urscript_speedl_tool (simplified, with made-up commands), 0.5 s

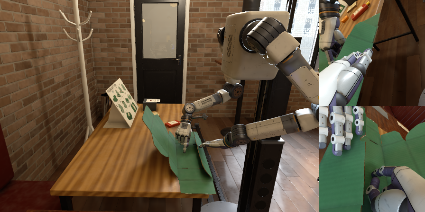R 145 612 1052, -4 99 -12, -34 -12 -93, 0, tips 32 78 94, 28 112 121, 5 40 64, -10 38 59, -22 37 54. L 296 597 917, -5 100 6, 53 7 -85, 30, tips 56 -104 74, 27 -143 97, 5 -153 102, -14 -144 99, -42 -124 80. Base. Camera 1413, 0 33 95, 100 0 0

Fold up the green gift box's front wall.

right: speedl(in_tool([0.000, 0.000, 0.000, 0.00, 0.00, 0.00]), a=5)
right: rq_move(255)
right: set_thumb([0.000, 0.000, 0.000])
right: set_index([0.000, -0.002, 0.000])
right: set_middle([0.000, 0.000, 0.000])
right: set_ring([0.000, 0.000, 0.000])
right: set_little([0.000, 0.000, 0.000])
left: speedl(in_tool([-0.005, -0.003, 0.005, 0.00, 0.00, 0.00]), a=5)
left: rq_move(175)
left: set_thumb([0.000, 0.000, 0.000])
left: set_index([0.000, 0.000, 0.000])
left: set_middle([0.000, 0.000, 0.000])
left: set_ring([-0.005, -0.001, -0.002])
left: set_little([0.003, 0.002, 0.008])
set_base([0.000, 0.000, 0.000])
